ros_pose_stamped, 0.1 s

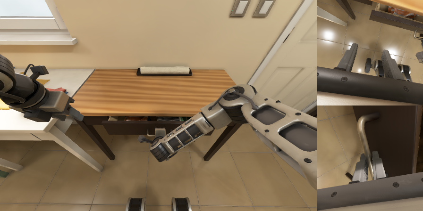R 430 -8 706, 69 0 -72, 72 0 69, 11. L 355 296 962, 29 0 -96, 0 -100 1, 50. Base. Head 0 46. Camera 120 0 1259, 70 0 -72, 0 -100 0
right_pose: {position: {x: 0.4303, y: -0.0082, z: 0.7062}, orientation: {x: 0.656, y: 0.656, z: 0.263, w: 0.265}}
right_gripper: {position: 0.0109}
left_pose: {position: {x: 0.3546, y: 0.2959, z: 0.9621}, orientation: {x: 0.989, y: 0.001, z: 0.145, w: 0.002}}
left_gripper: {position: 0.0499}
base: {forward: 0.0000, left: 0.0000, turn_left: 0.000}
head: {pan: 0.000, tilt: 0.799}

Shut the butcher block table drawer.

right_pose: {position: {x: 0.4533, y: -0.0072, z: 0.7087}, orientation: {x: 0.648, y: 0.648, z: 0.282, w: 0.284}}
right_gripper: {position: 0.0002}
left_pose: {position: {x: 0.3553, y: 0.2961, z: 0.9616}, orientation: {x: 0.989, y: 0.001, z: 0.145, w: 0.003}}
base: {forward: -0.0002, left: 0.0000, turn_left: 0.000}
